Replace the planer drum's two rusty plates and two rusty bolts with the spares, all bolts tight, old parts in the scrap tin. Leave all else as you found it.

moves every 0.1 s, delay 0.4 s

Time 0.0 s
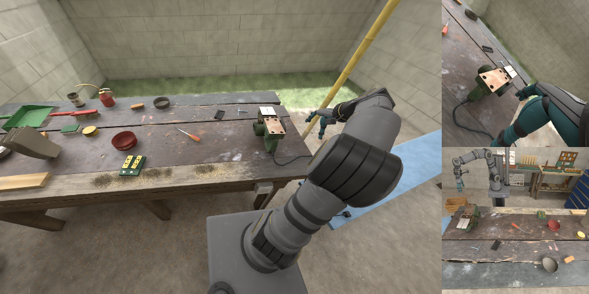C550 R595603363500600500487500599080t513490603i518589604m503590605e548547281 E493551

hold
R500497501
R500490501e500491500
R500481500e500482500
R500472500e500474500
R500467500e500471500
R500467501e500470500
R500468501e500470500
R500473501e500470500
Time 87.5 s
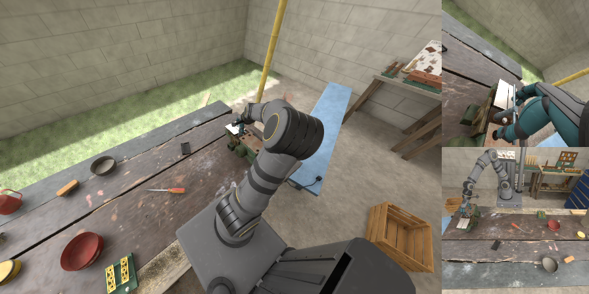C551 R525638394502600497476503597052t513507605i520572605m506572605e537553302 E462552

R501501500499468502500
R501500499499508501500
R501498499500543500500
R501496498500567500500
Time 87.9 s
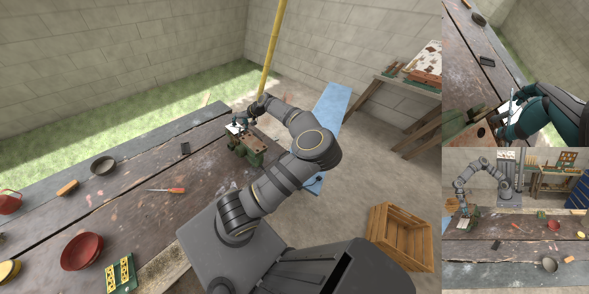C551 R525636395502600500414501551052t513507605i520572605m506572605e559573309 E462552

R501494498500578501500
R501494497500578501500
R501494497501575501500
R502494498501569500500
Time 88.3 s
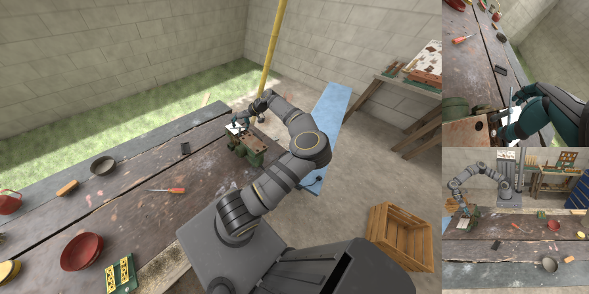C551 R525636395501600500408501540052t513507605i520572605m506572605e560576311 E462552

R501491499502563500500
R501489500503559500500
R499488500503558500500
R499491500503562499500
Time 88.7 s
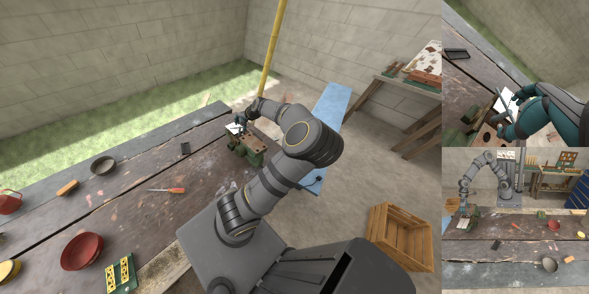C551 R525635394501600498463502593052t513507605i520572605m506572605e543556301 E462552

R500494501502568498500e483505521
R500496502502575497500e490512535
R500497502501581497500
R499498501501584497500
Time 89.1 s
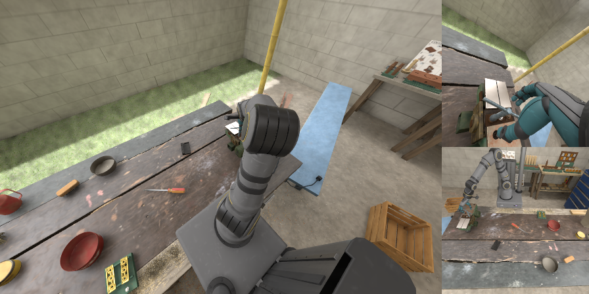C551 R525634393499600498526503596052t513507605i520572605m506572605e521548300 E462552

R497499500500586498500
R496501499499586498500
R496504499498581498500
R496510499498560499500
